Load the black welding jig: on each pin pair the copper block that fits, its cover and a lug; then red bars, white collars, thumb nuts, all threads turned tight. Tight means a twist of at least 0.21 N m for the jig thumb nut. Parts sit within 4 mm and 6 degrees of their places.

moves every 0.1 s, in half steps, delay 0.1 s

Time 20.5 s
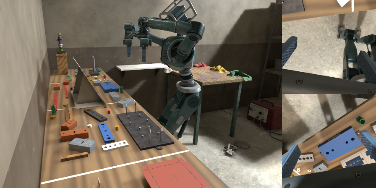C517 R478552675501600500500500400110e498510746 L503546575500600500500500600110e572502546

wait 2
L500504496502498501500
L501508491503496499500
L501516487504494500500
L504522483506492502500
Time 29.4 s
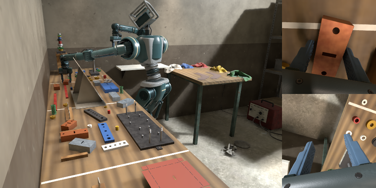C517 R440552782501600500438500422054e500510824 L334619713500600499599500516050e397552675

L500500500500500500460
R501500503 L500496500500500500490
R510492511500506500500 L500474500500500500490
R521486523500514500500 L500446500500500500490
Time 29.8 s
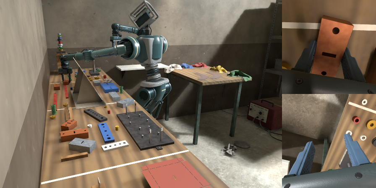C517 R440552782501600500437500422054e500510825 L334619713500600499599500516044e397552675

R535484534500520500500 L504410500
R545486545500524500500 L513386499
R547490549500526500500 L528384494e498452458
R549494550500528500500 L543392489e504456446
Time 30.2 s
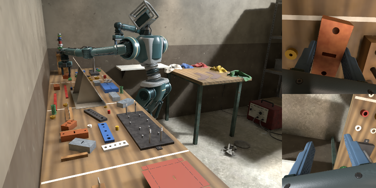C517 R447549790501600499426500432054e507509829 L335603713500600499599500516044e397547671

R549496550500528500500 L563406483e512470432
R549496550500528500500 L575416479500500500500e515474429
R549496550500528500500 L585428478
R549498550500528500500 L591436477
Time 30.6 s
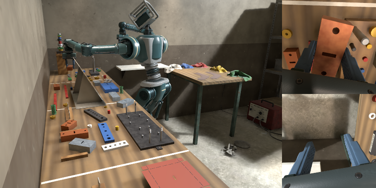C517 R457548800500600499414500448054e519509835 L348585710500600499599500516044e399540658

R548496552502528501500e559504519 L595442478500500500500
R549500550503528499500e559504516 L599450475
R549500550501528498500e558506513 L603458473
R549502550500528500500e559510512 L603462473
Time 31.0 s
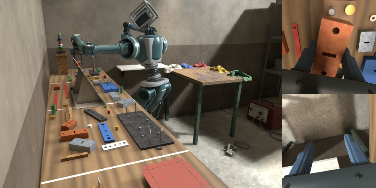C517 R466548811500600500406500467054e532511839 L368575705500600499599501516044e404537644

R548500552500528500500e557514510 L603470473
R548502552500526500500e557514508 L604474474
R549504550500526500500 L604482474
R549506550500528500500 L604490474
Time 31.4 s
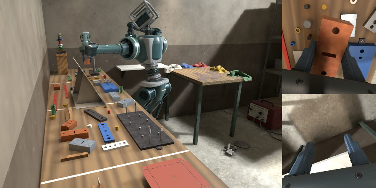C517 R476549821500600499401500486054e544514842 L389570700500600499599500516044e411536633

R547506549501528498500 L596506476498500499500
R542508546501524498500 L579522480
R534512536500520500500 L548538488
R525514528500516500500 L519544496
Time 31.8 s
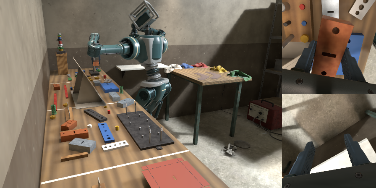C517 R486550832500600499400500506054e556518842 L408575695500600499599500516044e419537623

R514510516 L502528501
R506504506 L499506502
hold
hold
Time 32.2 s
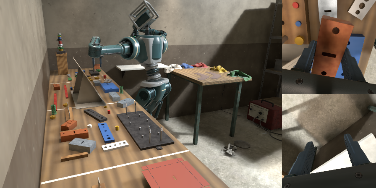C517 R487552834500600499400501510054e558520842 L408579695500600499599500516044e420537623

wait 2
B500500503
B500501508
B500502515
B500502521
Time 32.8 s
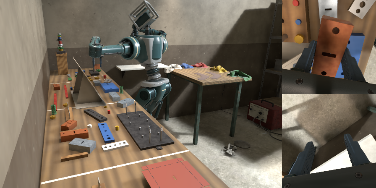C517 R486552833500600500400500508054e557520842 L408579693500600499599500517044e421537622

B501502527
B501503533
B502504539
B501504544
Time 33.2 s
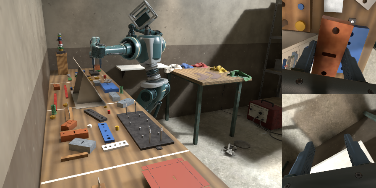C517 R473552828501600500400501498054e542520845 L409579682500600499596500527044e430537611

B502504549
B501505555
B502506560
B502506564
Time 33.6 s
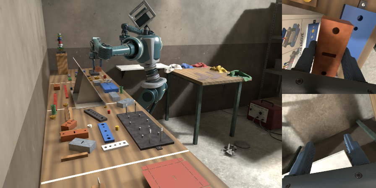C517 R457552820501600500401501485054e526520846 L413579666501600499592500539044e441537601

B502506568
B502507572
B502507576
B502507579
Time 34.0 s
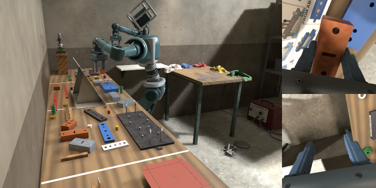C517 R435552804501600500406501466054e499520843 L423579645501600499582500557044e462537586

B502508582
B503508584
B503508586
B502508587
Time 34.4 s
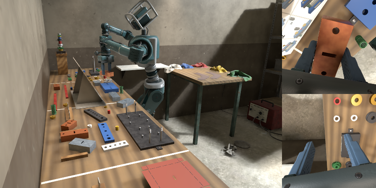C517 R413552779501600500417501444054e467520833 L440579622501600499566500575044e491537574

B502508589
B502508589
B503509590
B503509589
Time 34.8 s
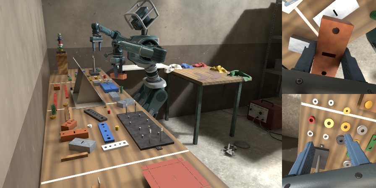C517 R398552748501600500434501425054e436520813 L464579602501600500545500589044e525537570

B502508589
B502508588
B502508586
B503508584
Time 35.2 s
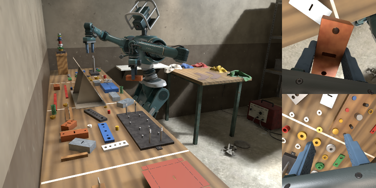C517 R391552714501600500455501411054e410520786 L492579590501600500521500598044e560537574

B502508582
B502507579
B502507576
B502507572
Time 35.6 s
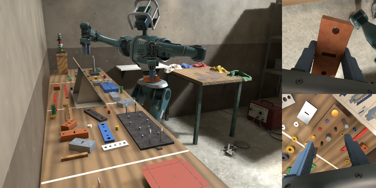C517 R392552682501600501477501403054e394520756 L519579585501600500497500600044e589537586

B502507569
B502506564
B502505560
B502505555
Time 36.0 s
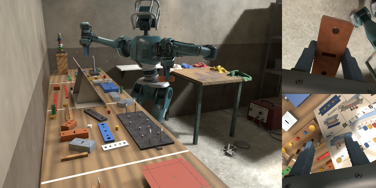C517 R400552653500600501499501400054e385520723 L545579586501600500476500597044e616537605

B502505550
B501504545
B501503539
B501503533
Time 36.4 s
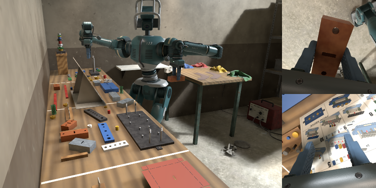C517 R408552637500600501512501401054e384520704 L561579590501600501463500593044e628537618

B501503528
B501502522
B500501515
B500501509
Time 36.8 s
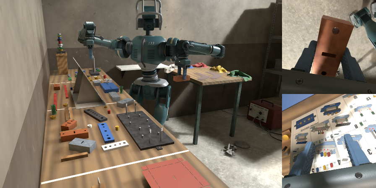C517 R412552629500600501519501402054e384520696 L568579592501600501457500590044e633537624

hold
hold
hold
hold
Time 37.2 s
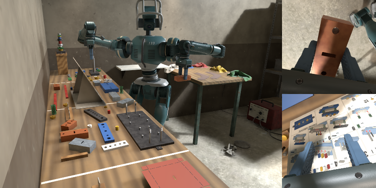C517 R413552628500600501520501402054e384520693 L569579592501600501456500590044e635537625

hold
hold
R499470502
R493444500500502500500
R462442504500514500500e506476506
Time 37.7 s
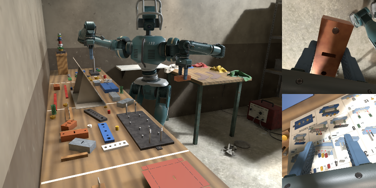C517 R413550628500600501520501402054e384519693 L569579593501600501456500590044e634537625

R425460507500528500500e502482523
R400480512500538500500e498496529
R394496518500540500500e494510527
R396508522499540502500e493516529
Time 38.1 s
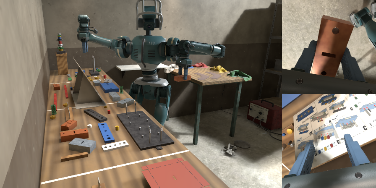C517 R400541629501600501503501400054e385516696 L569579593501600501456500590044e635537625

R397514527501540503500
R401516532501540503500
R405520537500542500500
R409526542500542500500
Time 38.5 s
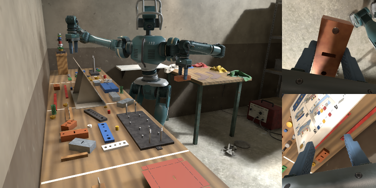C517 R379543634500600501474501403054e384519702 L569579593501600501456500590044e635537625

R411530547499540502500
R415534552501540503500
R416538558501540503500
R420544563502540501500
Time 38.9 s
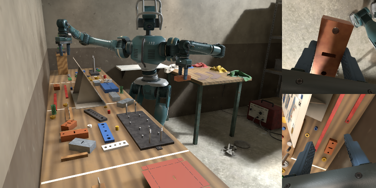C517 R358550644500600500444501417054e383525709 L569579593501600501456500590044e635537625

R422552566500540500500
R428560568499538502500
R433566571501536503500
R441574569501534503500
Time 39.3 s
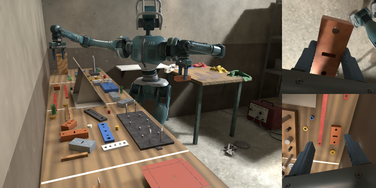C517 R344559656500600500425500434054e383529715 L569579593501600501456500590044e635537625

R447582564500530500500
R457592556500524500500
R467598548499520502500
R478602534499514502500
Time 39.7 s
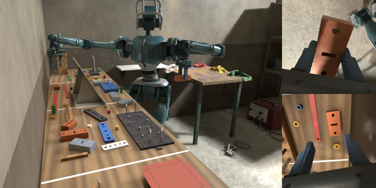C517 R332579670500600501411501454054e384536723 L569579593501600501456500590044e635537625

R487600520500508500500
R494588510
R498570503
R499540502
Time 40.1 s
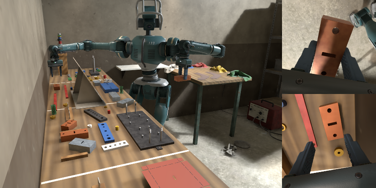C517 R330598674501600501409501459054e384538724 L569579593501600501456500590044e635537625

R500514500499500502500
hold
hold
R495524490
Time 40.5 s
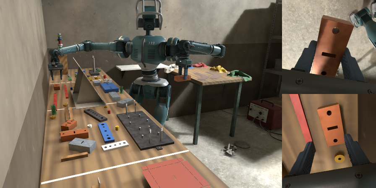C517 R330602674500600500409500459054e384538724 L569579593501600501456500590044e635537625

R490548479498498499500
R492556483
R495550492
R498542499
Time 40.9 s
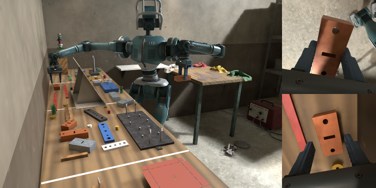C517 R329609671500600500409500458054e383539720 L569579592501600501456500590044e635537625

R499534502
R499526502e498496489 Le498502499
R500518500
hold
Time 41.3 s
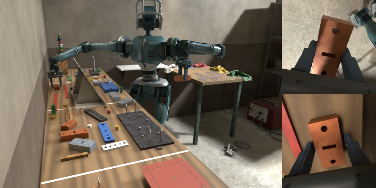C517 R329617671501600500409500458054e383539717 L569579593501600501456500590044e635537625

hold
hold
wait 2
R499500502500500500460
R499500502500500500460
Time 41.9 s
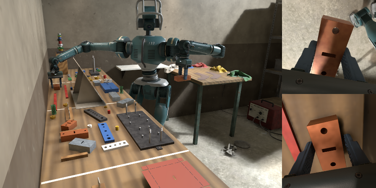C517 R329618670500600500409500458054e382539717 L569579593501600501456500590044e634537625

R499502502500500500460
R500502500500500500490
R500486500500500500490
R500458500500500500490
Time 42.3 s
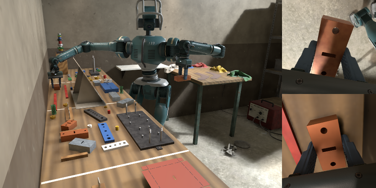C517 R329618670500600500409500459044e382539716 L569579593501600501456500590044e634537625

R498422499
R501390498
R504380493498504499500
R508382488498508499500
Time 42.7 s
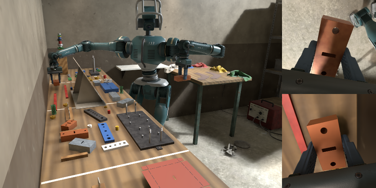C517 R329605671500600500409500458044e383538720 L569579593501600501456500590044e634537625

R515386476500512500500
R523388467499516502500
R532390457499522502500
R538396451500526500500
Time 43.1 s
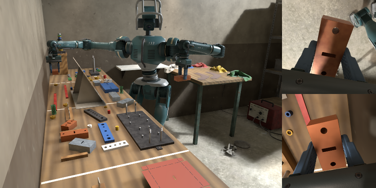C517 R332580666500600500406500467044e383534719 L568579593501600501456500590044e634537625

R546404446498530499500
R552412441497534501500
R558418439499538502500e500468467
R561426442500538500500e501466465
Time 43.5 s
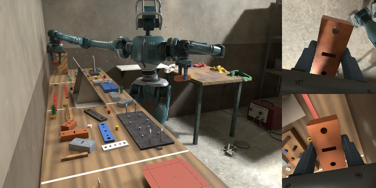C517 R340564656501600500401500486044e383530714 L568579592501600501456500590044e634537625

R560434446500538500500e503468469
R561442449498538499500e503472469
R563448453498540499500e504476472
R567452455500540500500e506474473
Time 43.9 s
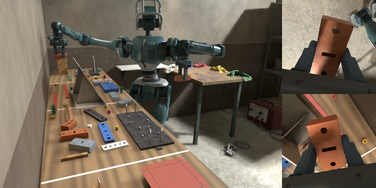C517 R353551645501600500401501514044e383524707 L568579592501600501456500590044e634537625

R565456458499540502500
R565460461499540502500
R566466466498540499500
R569470470498538499500e507476481
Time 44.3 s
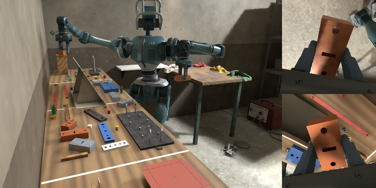C517 R366543636500600500409500541044e384519702 L569579592501600501456500590044e634537625

R569472473498538499500e510470485
R570474476500540500500e511470486
R571478479500540500500e512468489
R571482481500540500500e511472490
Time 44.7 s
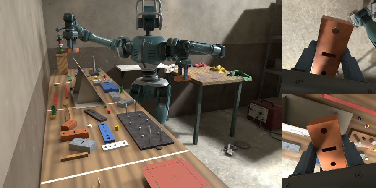C517 R381538630501600500424501565044e385514698 L569579593501600501456500590044e634537625

R580486487498534499500e511474490
R595490489498526499500e510478488
R607494492500516500500e511478483
R611498497500508500500e511478483
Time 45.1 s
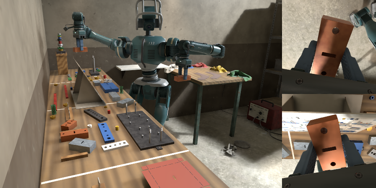C517 R400537626501600500443501582044e388508695 L569579593501600501456500590044e634537625

R611506504e510482485
R610514511e510484485
R608524517e511484483
R606532520e509486482
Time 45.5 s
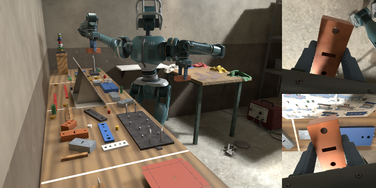C517 R423540628500600500445500584044e390504691 L569579593501600501456500590044e634537625

R599542523498498499500e507488481
R592552528
R580566527
R566580523
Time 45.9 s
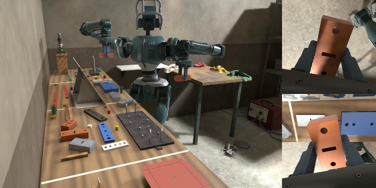C517 R443551633500600500445500583044e392503686 L569579592501600501456500590044e634537625

R545592515
R523602508
R508604503
R502600501
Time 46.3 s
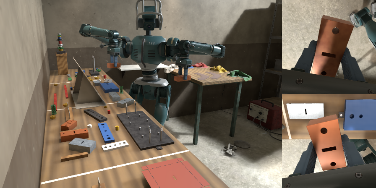C517 R451569636500600500445500584044e392506681 L569579592501600501456500590044e634537625

R500590500
R500576500
R499552502
R499520502
